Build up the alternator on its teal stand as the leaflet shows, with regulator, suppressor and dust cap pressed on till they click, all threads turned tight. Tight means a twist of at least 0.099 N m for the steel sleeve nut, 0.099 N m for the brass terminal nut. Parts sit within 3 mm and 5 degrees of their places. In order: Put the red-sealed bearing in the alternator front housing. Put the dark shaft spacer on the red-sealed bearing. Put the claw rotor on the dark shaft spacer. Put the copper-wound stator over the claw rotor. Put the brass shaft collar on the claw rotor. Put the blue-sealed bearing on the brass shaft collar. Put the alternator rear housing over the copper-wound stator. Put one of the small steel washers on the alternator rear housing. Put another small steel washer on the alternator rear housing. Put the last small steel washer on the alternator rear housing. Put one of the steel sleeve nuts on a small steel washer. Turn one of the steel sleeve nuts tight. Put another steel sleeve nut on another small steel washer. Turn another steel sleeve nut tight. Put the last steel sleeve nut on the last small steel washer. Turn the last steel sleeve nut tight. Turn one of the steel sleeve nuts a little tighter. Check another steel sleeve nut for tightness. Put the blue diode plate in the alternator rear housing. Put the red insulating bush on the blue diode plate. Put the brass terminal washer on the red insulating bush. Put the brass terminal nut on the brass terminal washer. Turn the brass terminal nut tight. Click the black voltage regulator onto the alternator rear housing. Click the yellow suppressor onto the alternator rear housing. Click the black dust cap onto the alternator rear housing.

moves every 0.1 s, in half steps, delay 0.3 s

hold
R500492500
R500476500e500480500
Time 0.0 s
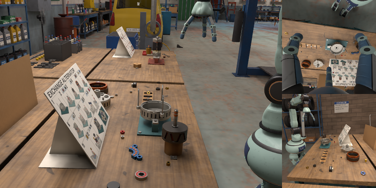C519 R565537555501600500456500410142t500418647i571541647m429541647e635484503

R497464501e503460499
R495464502e503452499
R497482503e503468499
R503498499
hold
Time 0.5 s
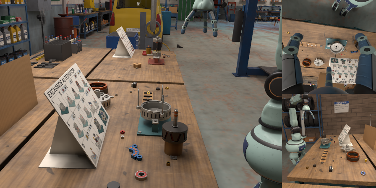C519 R565530555500600500456500410142t500418647i571541647m429541647e635480503

hold
hold
hold
R488512486t500508500i493496500m507496500
R482524466500498500500t500512500i490494500m510494500
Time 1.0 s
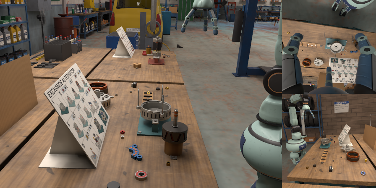C519 R565529555500600500456500410142t500418647i571541647m429541647e635476503

R473536445t500511500i490495500m510495500
R464546432500498500500t500508499i491495499m509495499
R458552425499498502500t500506500i491495500m509495500
R456554420499496502500t500505500i491494500m509494500
R457554418t500506500i490494500m510494500
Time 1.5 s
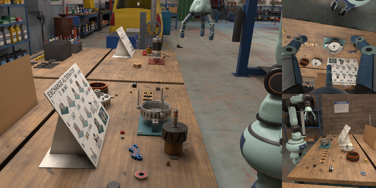C519 R560535546501600500457501410123t500431647i560535647m440535647e636476503

R457556416497496501500t500507500i490494500m510494500
R457556418t500508500i490494500m510494500
R455556418497498501500t500508500i490494500m510494500
R455556418497496501500t500508500i490494500m510494500
R455556418t500508500i490495500m510495500
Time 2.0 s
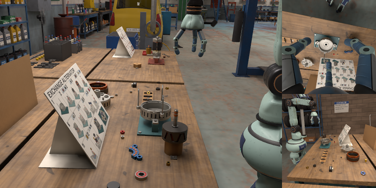C519 R549550524501600500460501408093t500441647i545526647m455526647e634476506

R455556418499498502500t500508500i495498500m505498500
R455556418499496502500t500512500i496498500m504498500
R457556418t500512500
R455556418497498501500t500506499i489494497m511494497
R455556418497496501500t500504500i500499500m500499500
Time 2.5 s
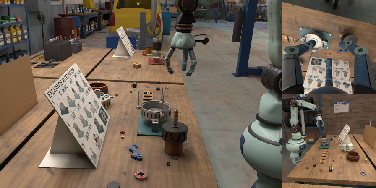C519 R537566502501600501462501407066t500454647i533519647m467519647e622477506

R456558416i502501500m498501500
R456556416t500501500
R455556418499496502500
R453556417
R455556418497496501500
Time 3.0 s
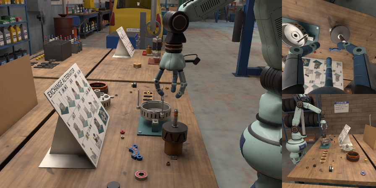C519 R526581480501600501465501406054t500464647i530517646m470517646e604482501

R455556418
R455558418499498502500
R455558418499496502500
R455556418
R454556419497498501500
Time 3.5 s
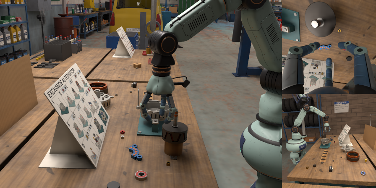C519 R514596457501600501468501405056t500464646i531518646m469518646e587492489

R455558422497496501500
R461564433
R473566451498498504500
R485558474498498504500
R493544491499498502500
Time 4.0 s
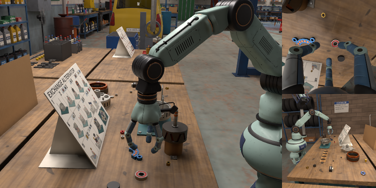C519 R502612436501600500471501404056t500464646i531518646m469518646e572509475

R496524498
hold
hold
hold
hold
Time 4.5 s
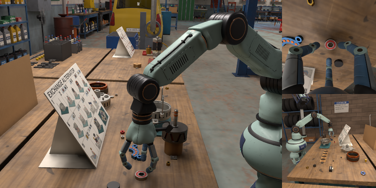C519 R500623431500600500472500404056t500464646i531518646m469518646e566519469

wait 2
R505518498
R509534495
R507538494
R502530496
R500518500
hold
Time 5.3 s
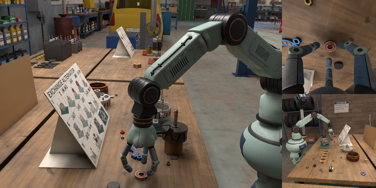C519 R501627430500600500472500404056t500464646i531518646m469518646e566520469

hold
Rt500504500i496498500m504498500
hold
Rt500504500i496498500m504498500
Rt500504500i496498500m504498500
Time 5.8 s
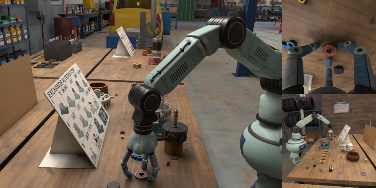C519 R501631430500600500472500404056t500464646i531518646m469518646e565522468

Rt500504500i496498500m504498500
Rt500504500i496498500m504498500
Rt500504500i496497500m504497500
Rt500504500i496497500m504497500
Rt500504500i501500500m499500500
